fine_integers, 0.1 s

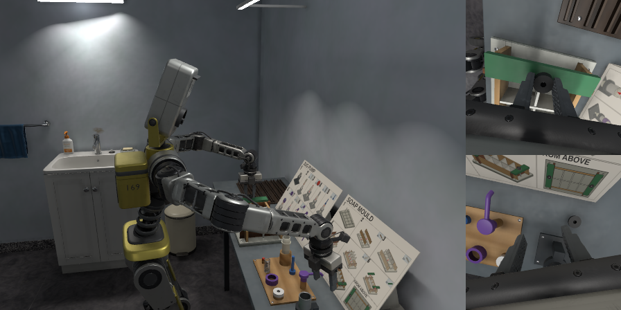R 473 -472 923, 22 7 -97, 29 -96 0, 56. L 500 271 901, 0 0 -100, 99 -13 0, 28. Base. Camera -83 -1272 1620, 29 91 -29, 95 -30 0
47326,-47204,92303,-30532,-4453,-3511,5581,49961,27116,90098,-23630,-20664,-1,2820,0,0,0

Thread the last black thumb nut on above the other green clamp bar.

47842,-49743,91122,-30332,-6474,-2173,5581,49988,27140,89882,-23628,-20668,-43,1824,0,2,0
